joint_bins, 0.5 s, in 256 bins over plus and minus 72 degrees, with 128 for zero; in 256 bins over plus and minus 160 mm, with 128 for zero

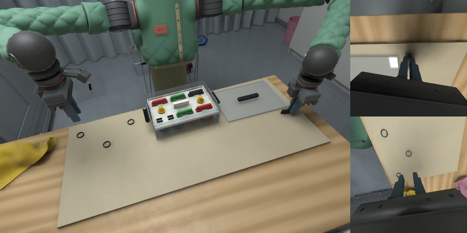R joints 120 66 -108 114 -76 94 -48, 671 -380 183, 0 0 -100, 100 9 0, 24. L joints 106 64 -108 113 95 -83 -52, 703 369 33, 0 0 -100, 99 -17 0, 7. Torso joints 445. Camera 1120 -127 587, -66 7 -74, 19 98 -8

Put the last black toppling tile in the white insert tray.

128 128 128 128 128 128 128 55 136 123 131 129 136 121 133 0 128
